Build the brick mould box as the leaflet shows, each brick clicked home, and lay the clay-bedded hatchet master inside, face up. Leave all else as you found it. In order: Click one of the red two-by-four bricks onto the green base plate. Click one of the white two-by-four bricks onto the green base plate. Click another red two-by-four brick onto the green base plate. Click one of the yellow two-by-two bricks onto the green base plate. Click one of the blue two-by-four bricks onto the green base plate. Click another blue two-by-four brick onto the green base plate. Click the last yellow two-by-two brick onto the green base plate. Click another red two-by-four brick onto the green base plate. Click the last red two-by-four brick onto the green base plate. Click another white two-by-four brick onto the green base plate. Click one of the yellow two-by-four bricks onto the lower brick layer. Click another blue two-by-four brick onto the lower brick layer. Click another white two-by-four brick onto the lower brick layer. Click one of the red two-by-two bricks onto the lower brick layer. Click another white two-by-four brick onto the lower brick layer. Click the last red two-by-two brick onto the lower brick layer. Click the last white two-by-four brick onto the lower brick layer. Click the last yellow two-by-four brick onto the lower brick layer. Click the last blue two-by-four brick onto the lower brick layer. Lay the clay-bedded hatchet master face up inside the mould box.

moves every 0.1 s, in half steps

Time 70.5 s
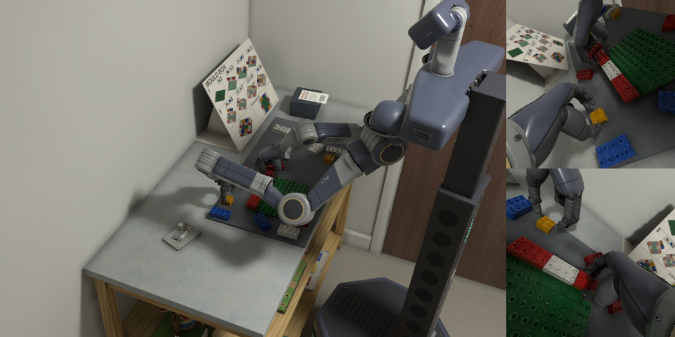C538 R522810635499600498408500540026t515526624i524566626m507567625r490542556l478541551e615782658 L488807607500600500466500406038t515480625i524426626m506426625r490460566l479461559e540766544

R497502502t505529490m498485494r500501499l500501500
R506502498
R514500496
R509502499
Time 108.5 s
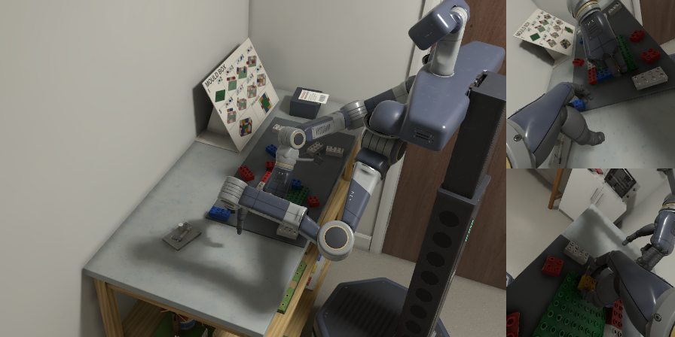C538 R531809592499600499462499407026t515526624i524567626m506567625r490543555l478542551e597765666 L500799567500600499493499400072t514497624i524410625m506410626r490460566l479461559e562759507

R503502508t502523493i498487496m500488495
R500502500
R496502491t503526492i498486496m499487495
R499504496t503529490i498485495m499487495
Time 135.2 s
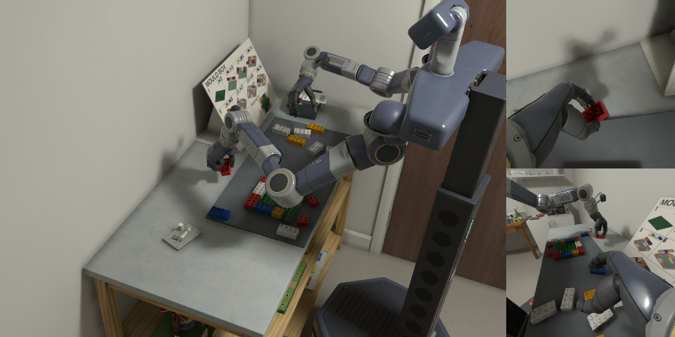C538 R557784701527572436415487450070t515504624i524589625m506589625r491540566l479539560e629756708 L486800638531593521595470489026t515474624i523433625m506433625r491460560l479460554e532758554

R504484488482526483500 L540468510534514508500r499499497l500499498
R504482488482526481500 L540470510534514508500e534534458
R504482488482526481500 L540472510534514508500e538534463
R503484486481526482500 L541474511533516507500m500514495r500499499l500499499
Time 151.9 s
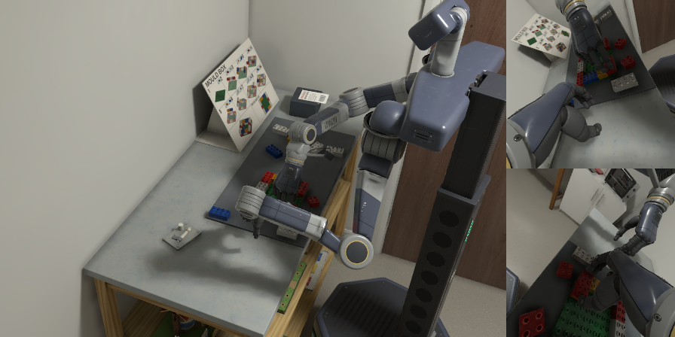C538 R539805593500600500461500408049t515514624i524579625m506578625r490540566l478539560e597758677 L512800559500600500494500400039t515480624i524426626m506426625r490459566l479461559e576773512

Rt500510500i500495500m500495500
Rt500503500i500495500m500495500
Rt500503500i500496500m500496500
R503498501t500501500i499498500m500499500
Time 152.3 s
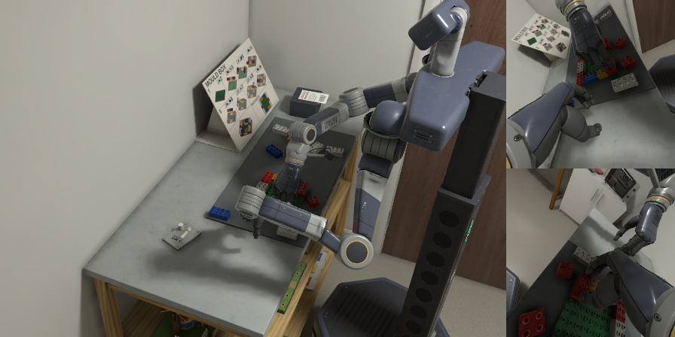C538 R539805593500600500461500408036t515520625i524572625m506571625r490540566l478539560e597758677 L512800559500600500493500400039t515480624i524426626m506426625r490459566l479461559e576773512

Rt500509498i499495499m500496498r500500499l501500499
Rt500502500i500498500m500498500r500500501l501500500
Rt500506499i500496499m500496499r500500499l500500499
R503504501t500498501i500502501m500501501r500500501l500500501
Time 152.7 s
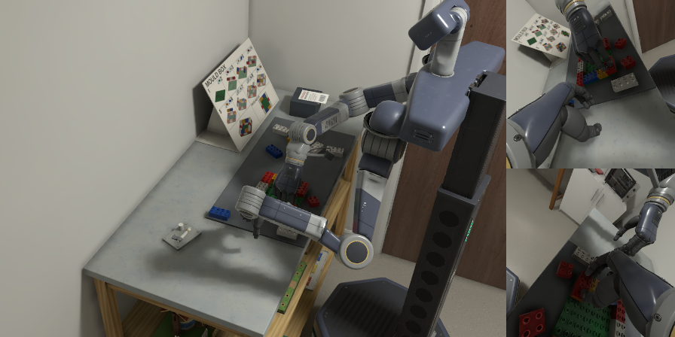C538 R539805593500600500461500408027t515526624i524568625m506568625r490540565l479539559e597758677 L512800559500600500493500400039t515480624i524426626m506426625r490459566l479461559e576773512

R503512501i500502500
R503520501
R503530501t499497500m500502500
R504538502i500503501
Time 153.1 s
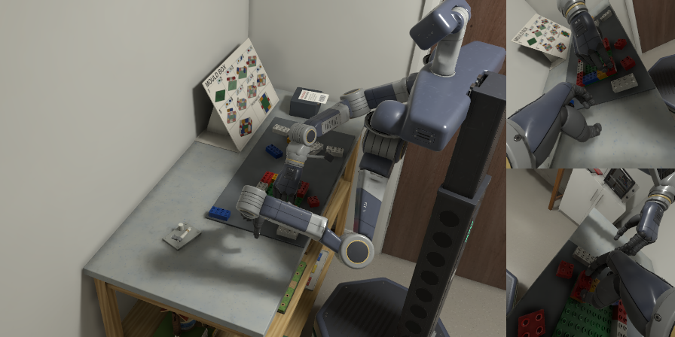C538 R539806592499600499461499408030t515524624i523568624m506569625r490540566l479539560e597759676 L512799559500600500494500400039t515480624i524426626m506426625r490459566l479461559e575773512

R504542502t499497500m501503501
R504542502t499497501i501504501
Rt500500501i500502500m500499500l500500499
Rt500505500i500499500m500498499r500500498l500500497
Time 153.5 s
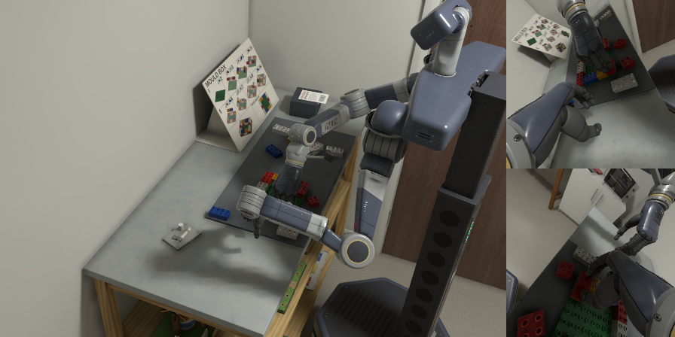C538 R538807592499600499461499408031t515524623i523568624m506570625r490540566l479539560e597759675 L513799559500600500493500400039t515480624i524426626m506426625r490459566l479461559e575773513

Rt500508499i500498500m500496499r500500497l501500497
R505536504t500510499i500497500m500496499r500500497
R504516502r500500497l501501497
R504492502t500509499l500500498
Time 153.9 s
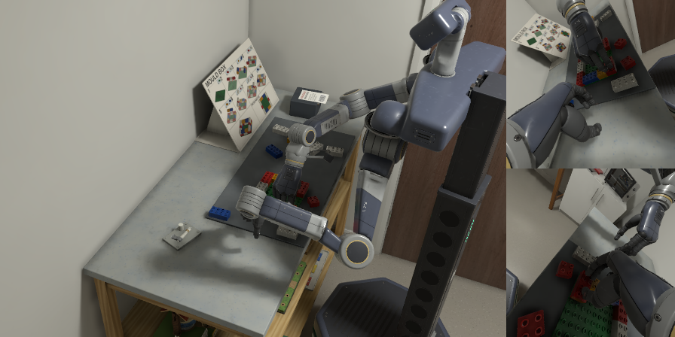C538 R538807592500600500461500408020t516531622i523567624m506566624r490540562l479540556e597759675 L512800559500600500494500400039t515480624i524426626m506426625r490459566l479461559e575773512

R506478508500506500500t500501500i500499500m500502500r500500499l501500500
R509468518499516503500t500492502i500505501m500505502r500500502l500500502e505488523
R517472537501524502500t499488502i500508501m500507502r500501504l500500504
R519480554500532500500m500506501
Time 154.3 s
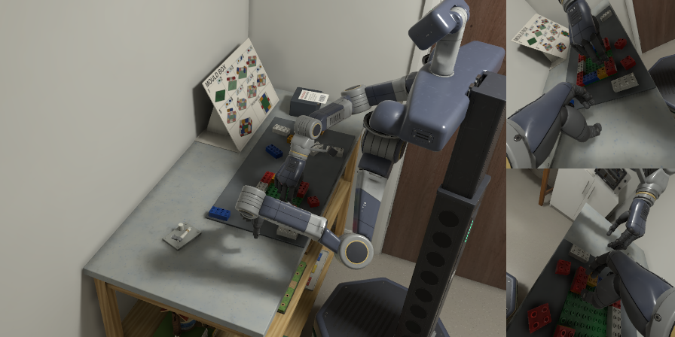C538 R540801598500600500448500415034t515523624i523572625m506572625r490540565l479540558e599758681 L512799559500600500493500400039t515480624i524426626m506426625r490459566l479461559e576773512

R520492563500536500500m500503500r500500502
R522496565500536500500
R523498567500536500500e550518539
R523500567500538500500e550518536
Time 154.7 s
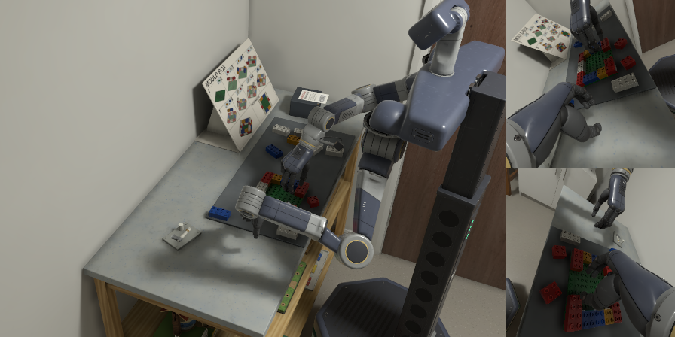C538 R545800613499600500426499433038t514520624i523574625m506574625r490540566l479540559e610762690 L512799559500600500493500400039t515480624i524426626m506426625r490459566l479461559e576773512

R523500567500538500500
R523500567502536499500
R523500567502536499500
R523500567500538500500
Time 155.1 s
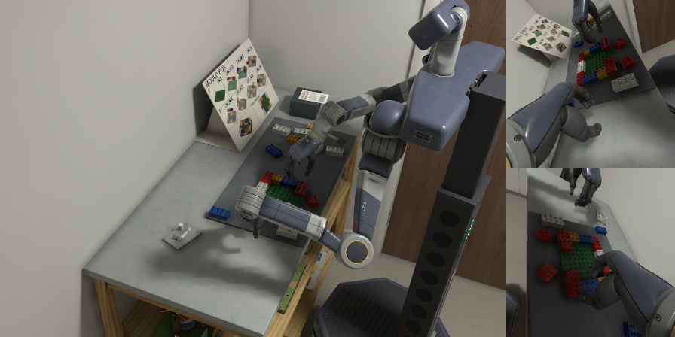C538 R549800628499600500410499457038t514520624i523574625m506574625r490540566l479540559e622767696 L512799559500600500494500400039t515480624i524426626m506426625r490459566l479461559e575773512

R523500567500538500500e552516513
R523500567502536499500
R521500568502536499500
R523500567502538499500
